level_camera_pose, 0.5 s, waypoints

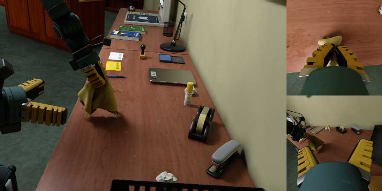R -168 278 503, 78 13 62, 61 8 -79, 87. L -107 357 788, 54 84 -10, -18 0 -98, 1. Camera 497, 4 45 89, 100 -8 0
R458570376578513562561508421087 L473589447554584490482500402001

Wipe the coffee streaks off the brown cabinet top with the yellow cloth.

L478587439554583487477500403001
